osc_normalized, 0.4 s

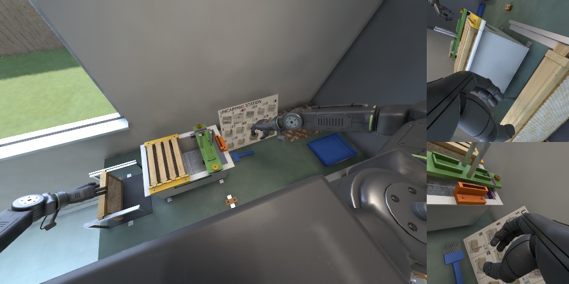R 423 -360 296, 0 0 -100, 82 57 0, 24, tips 13 21 104, 20 57 105, 5 57 105, -9 34 56, -18 33 50. L 439 418 198, 42 0 -91, 0 100 0, 37, tips 13 -15 104, 20 -64 105, 5 -64 106, -8 -34 55, -18 -33 50. Base. Head -19 57. Camera 119 -23 865, 51 -18 -84, -33 -94 0

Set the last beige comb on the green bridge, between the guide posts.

[0.001, -0.002, -0.001, 0.000, 0.000, 0.000, 0.42, 0.000, 0.000, 0.000, 0.000, 0.000, 0.000, 0.000, 0.000, 0.000, 0.000, 0.000, 0.000, 0.000, 0.000, 0.000, 0.003, -0.005, 0.003, 0.000, 0.000, 0.000, 0.07, 0.000, 0.000, 0.000, 0.000, 0.000, 0.000, 0.000, 0.000, 0.000, 0.000, 0.000, 0.000, 0.000, 0.000, 0.000, 0.000, 0.000, 0.000, 0.000, 0.000]
